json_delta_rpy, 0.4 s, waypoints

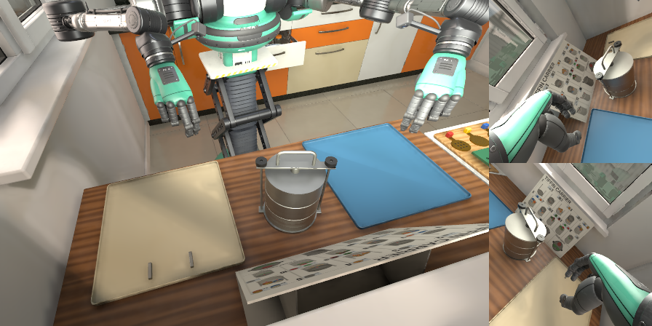R 480 -293 272, 0 -1 -100, 99 10 0, 33, tips 15 23 125, 24 71 125, 7 71 126, -10 40 66, -21 39 60. L 671 168 274, 1 -1 -100, -61 79 -1, 33, tips 16 -23 124, 24 -71 126, 6 -71 125, -9 -40 66, -21 -39 60. Base. Camera 987 -325 624, -68 22 -70, 35 94 -5

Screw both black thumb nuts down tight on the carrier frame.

{"done": true}
